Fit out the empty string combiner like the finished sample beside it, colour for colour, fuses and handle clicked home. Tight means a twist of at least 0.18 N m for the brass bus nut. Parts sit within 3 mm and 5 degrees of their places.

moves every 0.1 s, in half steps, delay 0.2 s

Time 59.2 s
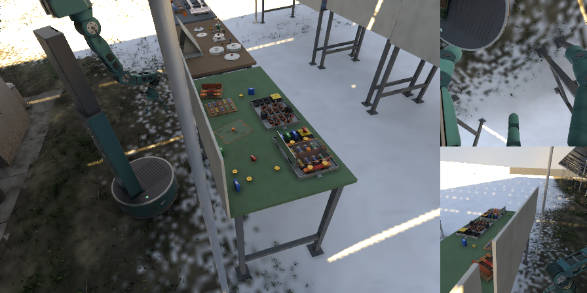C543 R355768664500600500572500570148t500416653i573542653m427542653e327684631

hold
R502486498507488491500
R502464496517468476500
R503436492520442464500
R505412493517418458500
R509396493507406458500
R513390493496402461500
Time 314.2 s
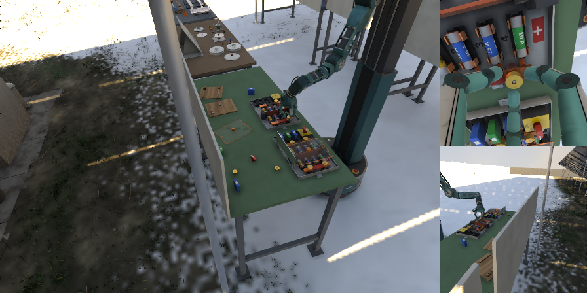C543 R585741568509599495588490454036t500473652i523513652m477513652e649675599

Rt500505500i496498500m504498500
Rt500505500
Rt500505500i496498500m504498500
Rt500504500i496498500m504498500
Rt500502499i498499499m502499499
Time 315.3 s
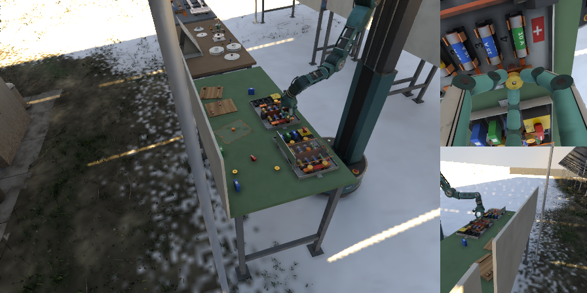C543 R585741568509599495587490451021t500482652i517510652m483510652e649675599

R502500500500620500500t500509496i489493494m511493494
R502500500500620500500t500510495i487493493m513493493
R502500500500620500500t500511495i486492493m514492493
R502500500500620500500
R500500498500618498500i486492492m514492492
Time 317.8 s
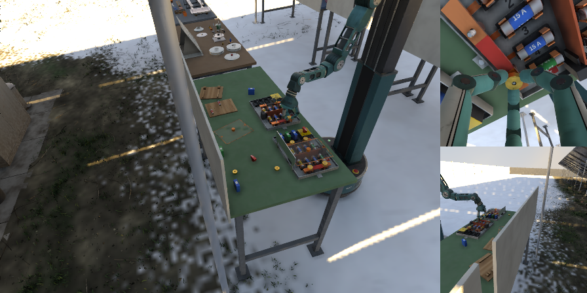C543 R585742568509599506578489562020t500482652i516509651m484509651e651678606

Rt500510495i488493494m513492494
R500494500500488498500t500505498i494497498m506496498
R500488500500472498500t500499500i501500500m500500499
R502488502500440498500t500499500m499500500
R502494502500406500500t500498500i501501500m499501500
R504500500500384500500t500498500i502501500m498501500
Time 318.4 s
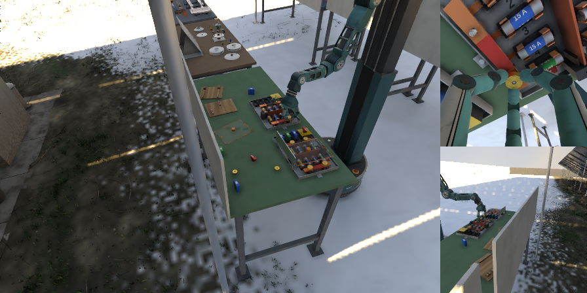C543 R585741568508599507573489568021t500481652i517510652m483510652e651678606

R504502498500378498500t500497500i504502500m496502500
R500500500500378498500t500495499i505503500m496502500
R500500500498380500500t500495500i504502501m496502501
R500500500498378500500i503502501
R500500502500378500500
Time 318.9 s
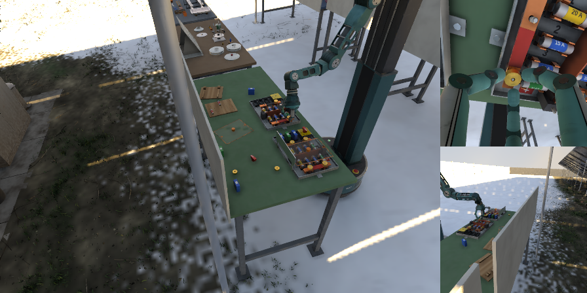C543 R585740568499599511486489598030t500477652i520511651m480512652e643674605

R500498500500378498500
R500500500500380498500
R500500500500378500500
R500500500500378500500
R500498500500380498500
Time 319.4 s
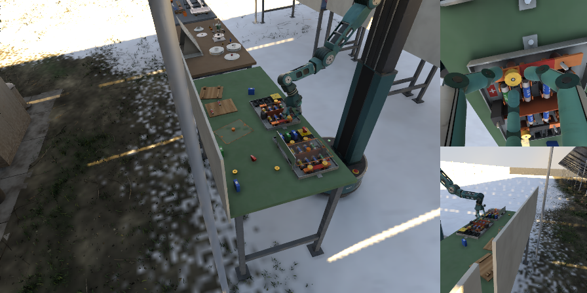C543 R585740568490599504406489533036t500473652i523513652m478513652e632664599

R500498500500380498500
R500500500500378500500
R500500500500378500500
R500500500500378500500
R500500500500380500500
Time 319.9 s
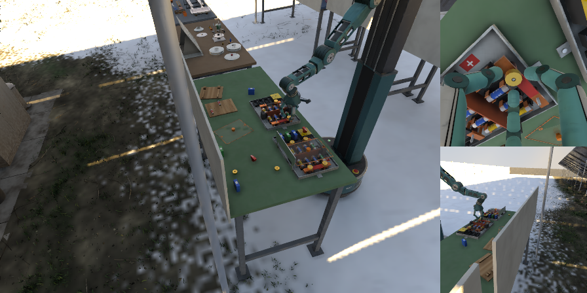C543 R585740568492599492427489433036t500473652i523513652m478513652e630660592

R500502500500378502500
R500504500502378502500
R500506502502378500500
R500508500500380500500
R500508500500414500500
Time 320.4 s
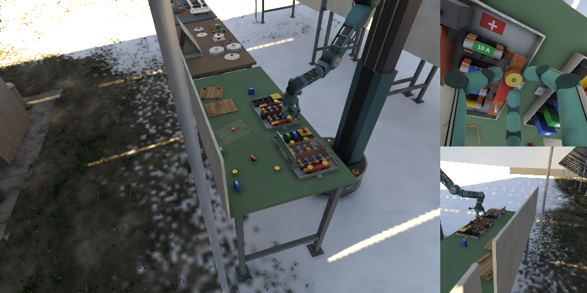C543 R585740568503599489526489404036t500473652i523513652m478513652e641668594

R500504502500462502500
R500500500500492502500
hold
hold
hold
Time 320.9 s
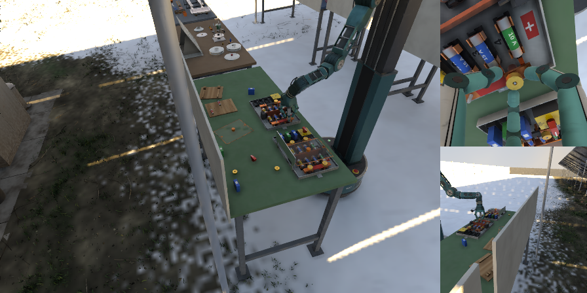C543 R584741568508599494576490436036t500473652i523513652m478513652e647674598

Rt500503500i497498500m503498500
Rt500504500i496498500m504498500
Rt500504500i496498500m504497500
Rt500504500i496498500m504497500
Rt500504500i496498500
Rt500501500i499499500m502499499
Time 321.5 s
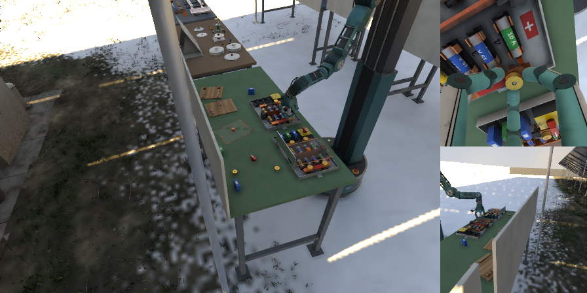C543 R585742568508599493576490436028t500477652i519511652m481511653e647674598

Rt500503498i494497497m506496497
Rt500507497i489494494m512493494
Rt500509496i487492493m514492493
hold
R500498502500514500500
R500498502500554500500
R502498502500592498500
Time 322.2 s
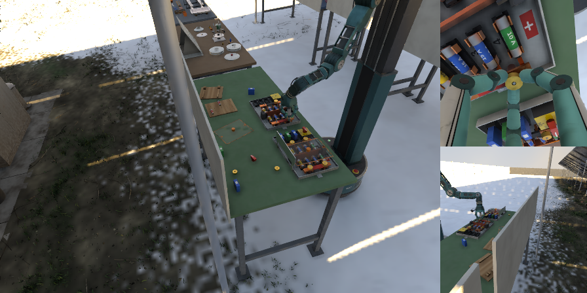C543 R585742568508599493576490435020t500482651i516509651m484509652e647674598

R502498500500612498500
R500498500500616500500t500508496i487493493m514492492
R502496500500614500500t500509496i486492493m515491492
R502496500500614500500
R500498500500614500500
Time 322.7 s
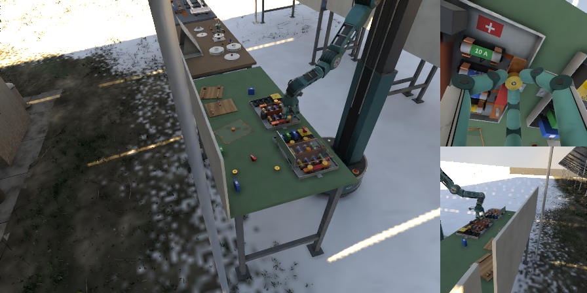C543 R585742568500599489501489401020t500482651i516509651m484509652e639667593

R500498500500616500500m515491491
R500496500500614500500
R500496500500614500500
R498498500500614500500
R498498500500614500500
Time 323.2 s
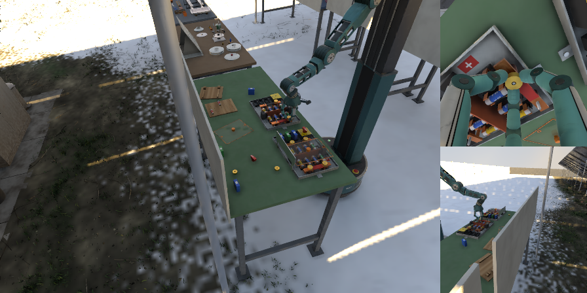C543 R585742568491599495416489447019t500482651i516509652m484509652e630659592

R498496500500616500500
R498496500498616500500
R498498500498614502500
R498498500500614502500
R498496500500614502500
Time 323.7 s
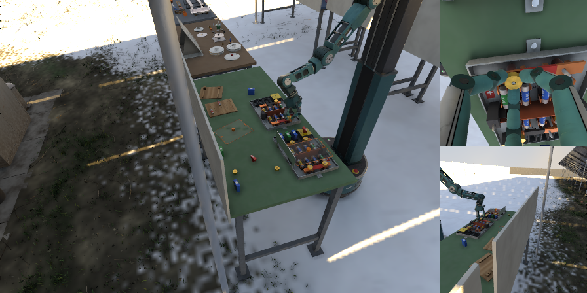C543 R585742568491600505411490545019t500481651i516509652m485509652e631663598

R498498500500616500500
R498498502500616500500
R498496502500614502500
R498496502502614502500
R498498502502614500500
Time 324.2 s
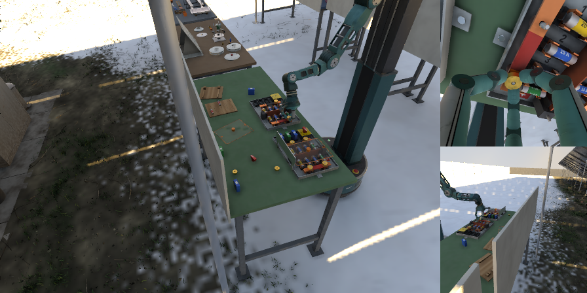C543 R585742568500599511492489599019t500481651i515509652m484509652e642673605

R498498502500614500500
R498496502500600502500
R498496500500560502500
R500496500500522502500
hold
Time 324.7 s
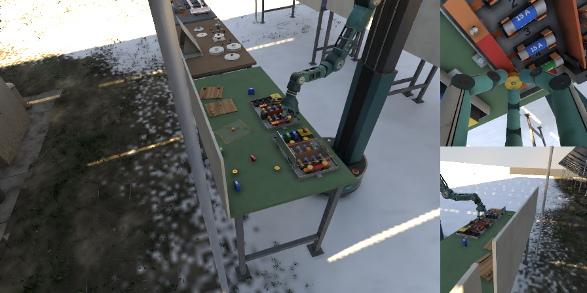C543 R585742568509599507576489564019t500482651i515509652m484509652e651678606

hold
R500492500500482500500t500506497i491495495m510494495
R500486500500462500500t500501499i498499499m502499499
R500486500500432498500t500499500i501500500m499500500
R500492500500406498500t500499500i501501500m499501500
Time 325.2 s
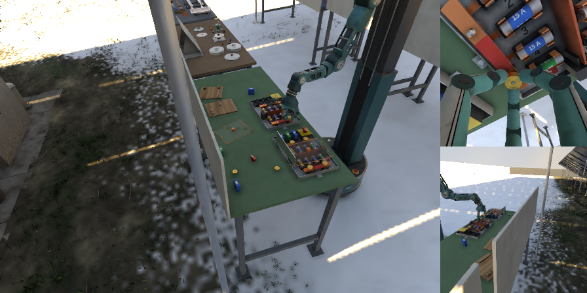C543 R585741568508599507573490567020t500481651i516509652m484509652e652678606

R504502502500390498500t500497500i502501500m498501500
R502502500500386500500t500497500i503502500m497502500
R502502500500386500500t500494500i506503500m495503500
R502500500498386500500t500493501
R502500500498386498500t500496501m496502500
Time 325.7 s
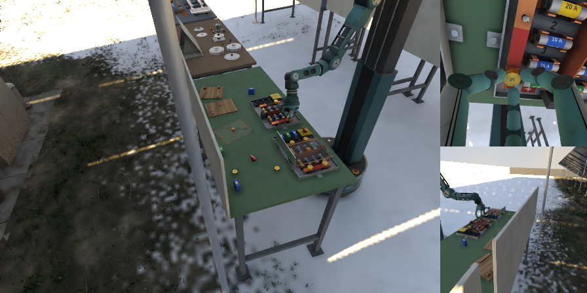C543 R585740568499599511496489599026t500478651i518510652m481511652e646675606

R500500500500386498500t500499501i502501501
R500500500500386500500
R500500500500388500500
R500500500500388500500
R500498500500386498500
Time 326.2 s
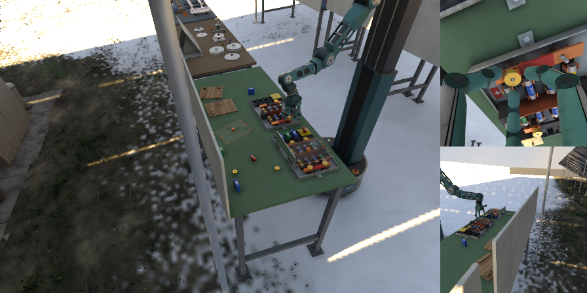C543 R585740568491599505413489548036t500473652i523513653m477513652e634667601

R500500500500386498500
R500500500500388500500
R500500500500388500500
R500498500500386500500
R500498500500386500500
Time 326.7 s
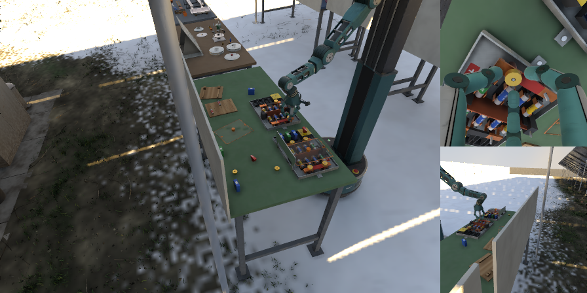C543 R585740568491599495413489452037t500473652i523513653m477513652e629659593

R500500500500388500500
R500504500500388500500
R500506502500388500500
R500508500500386500500
R500508500500394502500
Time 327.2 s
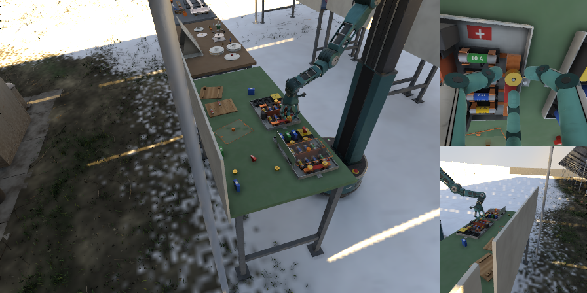C543 R585740568499599489485489402037t500473652i523513653m477513652e636664592

R502506502502432502500
R502502502
R500500498500496500500
hold
hold
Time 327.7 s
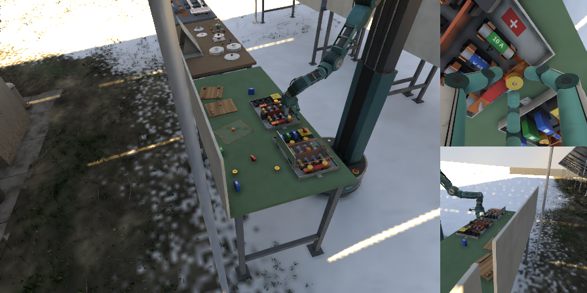C543 R585742568505600492553490416037t500473652i523513653m477513652e644671595

Rt500503500i497498500m501499501
Rt500505500i495497500m503498501
Rt500505500m504498500
Rt500505500i495497500m505497500
Rt500504500m505497500
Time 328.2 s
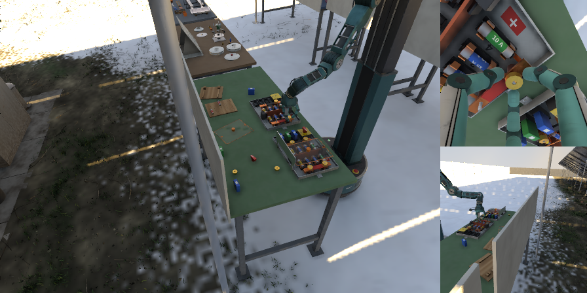C543 R585742568506599491553490416030t500477652i520511653m478512653e644671595

Rt500503499i495497498m505497498
Rt500506497i490494495m509495495
Rt500508496i488493493m510494494
R500498500500508500500
R500498500500546500500
R502498500498590500500i490494495
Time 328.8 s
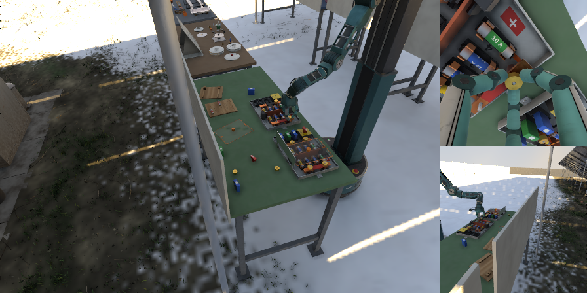C543 R585742568506599491553490416021t500481652i516509652m484509652e644671595

R502496500500612500500
R500496500500616500500i489494494
R500496500500618500500t500509496i488493493m511493494
R500496500500618500500t500510495i486492492m513492493
R500496500500618500500t500511495i485491492
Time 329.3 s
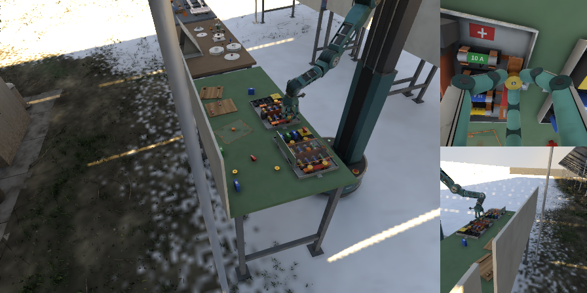C543 R585742568498599489483489402020t500481652i516509652m484509652e636664592

R500496500500616500500
R500496500500616500500
R500496498500618500500
R498496500498618500500
R498496500498618500500
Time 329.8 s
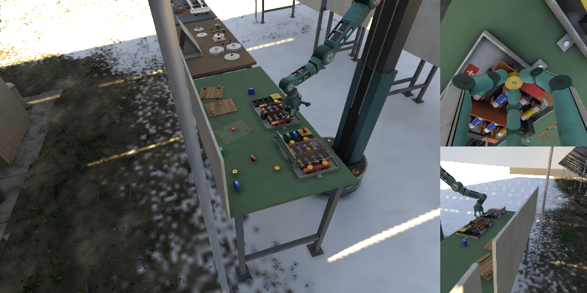C543 R585742568490599497407489466020t500482651i516509652m484509651e629659593

R498496500500616500500
R498496500500616500500
R498496500500616502500
R498496500500618502500
R498496500500618502500
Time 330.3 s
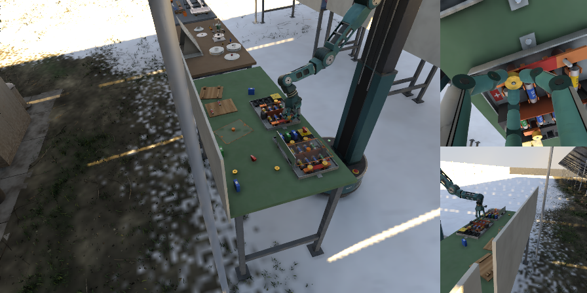C543 R585742568493599507424490564020t500482651i515509652m484509651e634667601

R498496502500616502500
R500498502500616502500
R500498502500616502500
R500496502500616500500
R500496502500608500500
